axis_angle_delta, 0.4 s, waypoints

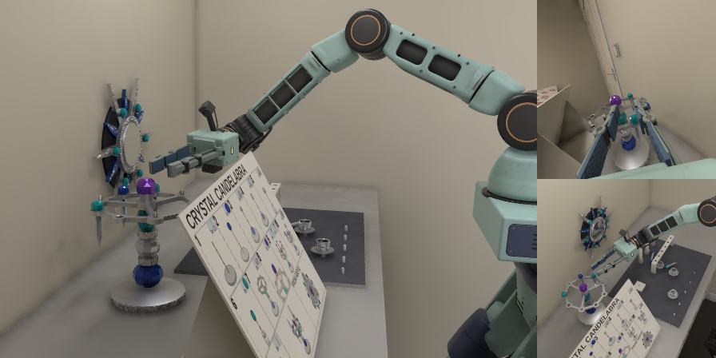R 704 111 1022, 35 93 -10, 94 -35 2, 32. Base. Camera 338 1184 1268, 15 -96 -23, -99 -16 2

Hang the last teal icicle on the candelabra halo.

position: -9.1 -7.6 2.5; rotation: -0.98 0.14 -0.14 24.0; gripper: 2.8
base: 0.0 0.0 0.0
